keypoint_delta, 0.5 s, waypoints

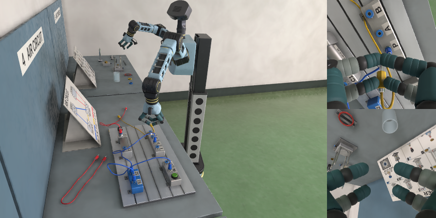R -316 472 2035, -44 87 24, -48 0 -88, 29, tips 19 -23 109, 19 23 109, -19 23 109, -19 -23 109. L -31 612 1037, 2 99 12, 98 0 -20, 0, tips 19 3 110, 19 -6 110, -19 -10 107, -19 10 107. Base. Camera 1586, 2 45 89, 100 -4 0

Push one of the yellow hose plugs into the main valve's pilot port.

R500500500498500496502500504t500500500i500500500m500500500r500500500 L553529502453496420463496439t500489490i500518484m500513490r500487490 B500500500
